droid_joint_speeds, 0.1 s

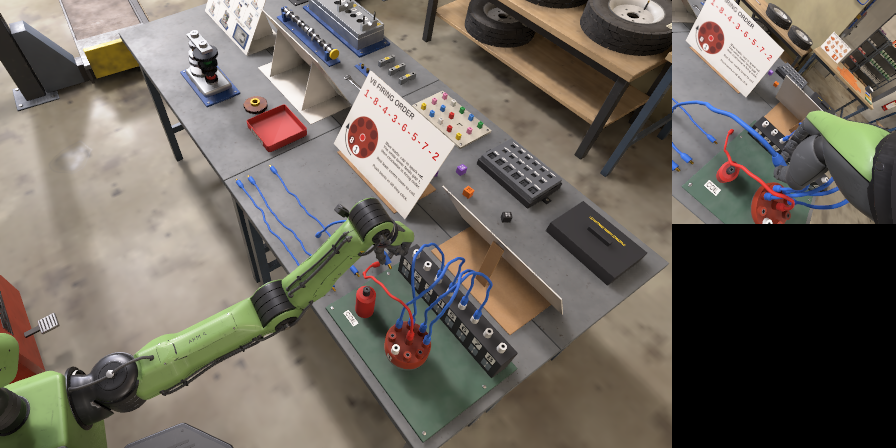R joints 94 85 49 -112 -17, 126 -780 1161, -11 14 -98, 33 -93 -17, 2, tips 15 35 123, 16 60 125, 7 45 63, -10 44 56. Torso joints 600. Base. Camera -376 -445 2113, 54 -22 -81, -38 -93 0

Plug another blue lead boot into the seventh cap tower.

[0.67, 0.40, 0.08, 0.01, -0.22, 1.00, -0.009, -0.046, 0.038, -0.011, 0.042, 0.035, 0.000, 0.000, 0.000, 0.000, 0.000, 0.000, 0.000, 0.000, 0.000, 0.00]
